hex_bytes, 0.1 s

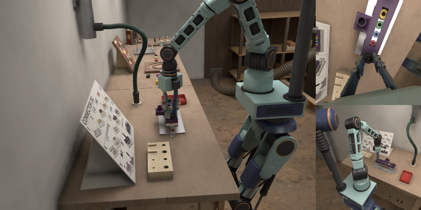R 34 542 1142, 0 100 0, 81 0 58, 28. Base. Camera 1503, -2 40 92, 100 5 0

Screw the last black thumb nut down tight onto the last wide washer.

8008008008017FDA8BDD9800800800
